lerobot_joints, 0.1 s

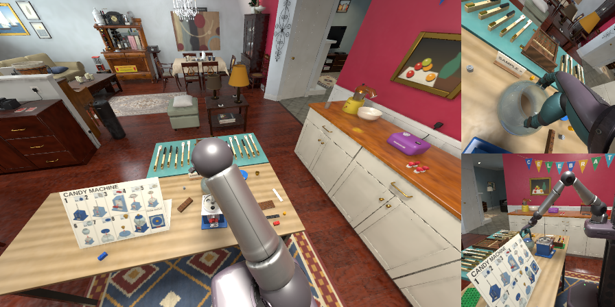R joints -28 50 -18 93 -6 4 30, 642 133 125, 0 0 -100, 100 -6 0, 79, tips 15 -2 125, 24 92 126, 6 92 125, -10 40 59, -21 40 54. Torso joints 755. Base. Camera 25 138 853, 73 -15 -66, -20 -98 0
{"j1.pos": -27.8, "j2.pos": 50.2, "j3.pos": -17.9, "j4.pos": 92.7, "j5.pos": -6.2, "j6.pos": 3.9, "j7.pos": 30.2, "grip.pos": 82, "thumb_x.pos": 15.3, "thumb_y.pos": -1.8, "thumb_z.pos": 125.2, "index_x.pos": 23.8, "index_y.pos": 91.9, "index_z.pos": 125.8, "middle_x.pos": 6.3, "middle_y.pos": 92.3, "middle_z.pos": 125.2, "ring_x.pos": -9.9, "ring_y.pos": 40.3, "ring_z.pos": 59.1, "little_x.pos": -21.4, "little_y.pos": 39.9, "little_z.pos": 53.5, "t1.pos": 755.0, "forward.pos": 0.0, "left.pos": 0.0, "turn_left.pos": 0.0}

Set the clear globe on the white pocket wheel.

{"j1.pos": -27.5, "j2.pos": 48.6, "j3.pos": -17.7, "j4.pos": 92.8, "j5.pos": -6.4, "j6.pos": 5.3, "j7.pos": 29.8, "grip.pos": 67, "thumb_x.pos": 16.2, "thumb_y.pos": 27.2, "thumb_z.pos": 125.6, "index_x.pos": 22.4, "index_y.pos": 79.2, "index_z.pos": 126.7, "middle_x.pos": 6.3, "middle_y.pos": 76.8, "middle_z.pos": 123.3, "ring_x.pos": -10.0, "ring_y.pos": 41.3, "ring_z.pos": 57.6, "little_x.pos": -21.4, "little_y.pos": 40.9, "little_z.pos": 51.5, "t1.pos": 755.1, "forward.pos": 0.1, "left.pos": 0.0, "turn_left.pos": 0.0}
